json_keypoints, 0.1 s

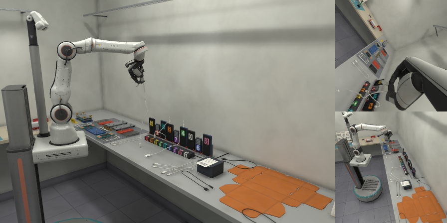R 574 149 1285, 38 18 -91, -29 95 6, 0, tips 24 57 155, 27 75 157, 9 64 89, -14 61 79, -31 60 72. Base. Camera 106 -1652 1538, 34 91 -24, 94 -35 -1
{"arm": {"points": [528.1, 127.1, 1394.1, 577.1, 139.0, 1284.8, 571.2, 158.1, 1286.1], "thumb": [24.1, 56.8, 154.6], "index": [26.6, 74.9, 157.4], "middle": [9.2, 63.7, 89.4], "ring": [-14.3, 61.1, 79.4], "little": [-31.2, 59.8, 72.2]}, "base": [0.0, 0.0, 0.000]}

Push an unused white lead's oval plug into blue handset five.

{"arm": {"points": [521.1, 127.1, 1429.1, 577.0, 139.2, 1323.1, 570.2, 158.0, 1323.5], "thumb": [25.4, 65.2, 150.1], "index": [28.4, 66.3, 152.0], "ring": [-14.5, 61.5, 79.1], "little": [-30.6, 59.8, 72.1]}, "base": [0.0, -0.1, 0.000]}
